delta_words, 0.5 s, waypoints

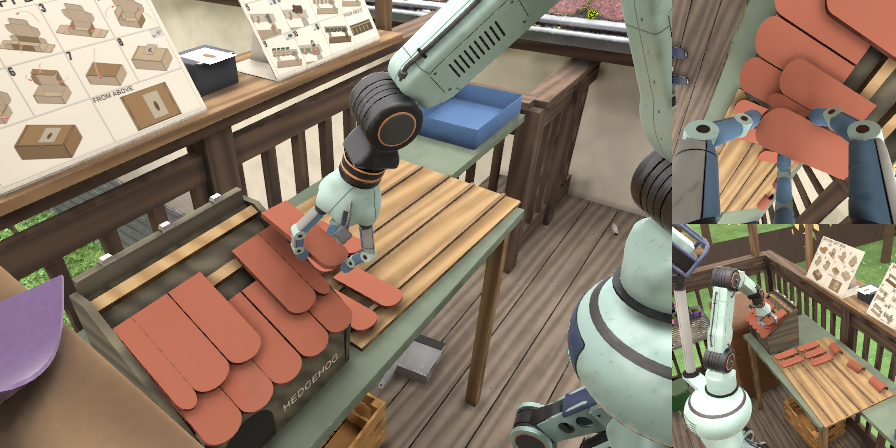R -34 481 627, -33 93 13, -73 -34 59, 61, tips 0 -37 146, 35 20 146, -34 19 146. Base. Camera 728, -3 57 82, 100 4 0

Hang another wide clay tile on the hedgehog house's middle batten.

R left 75 down 11 near 79 tipleft 2 close 15t500512497i479491493m521491494
